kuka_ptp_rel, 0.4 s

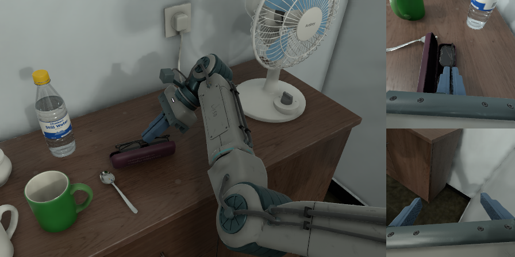R joints 38 13 72 67 -85 96, 743 -191 100, 32 80 -50, 93 -19 30, 110. L joints 31 42 61 -13 -104 -89, 503 778 53, -38 64 -67, 86 51 0, 3. Torso joints 707. Camera -75 548 592, 75 16 -64, 22 -98 1

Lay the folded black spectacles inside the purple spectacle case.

R: PTP_REL {A1 -0.02, A2 0.00, A3 0.05, A4 -0.02, A5 0.00, A6 0.03}
L: PTP_REL {A1 0.18, A2 -0.08, A3 -0.97, A4 -0.24, A5 0.36, A6 0.53}
L: GRIP(4.9)
